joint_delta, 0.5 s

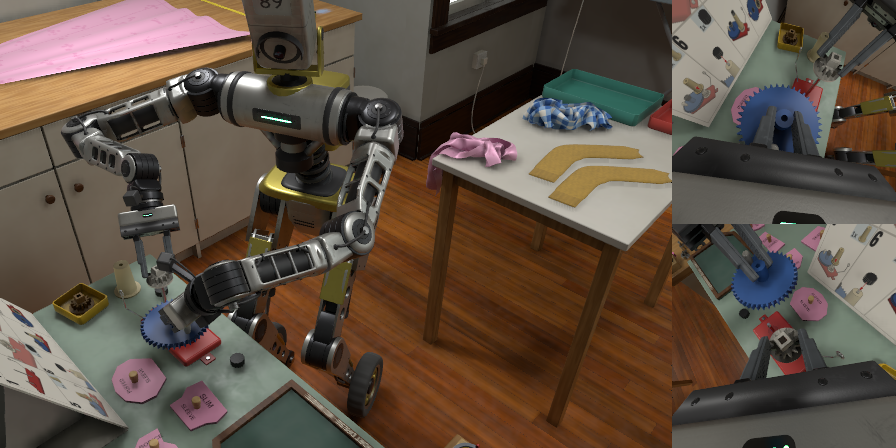R joints 67 51 -71 123 -125 60 34, 472 -90 154, 54 45 -71, 64 -77 0, 39. L joints 68 9 -39 50 85 -93 110, 562 12 155, -14 -69 -70, -98 20 0, 23. Torso joints 342. Base. Camera 1176 589 931, -74 -31 -59, -39 92 0

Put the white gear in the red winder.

R487501495499485490501461 L500500500500500500500478 B500500500
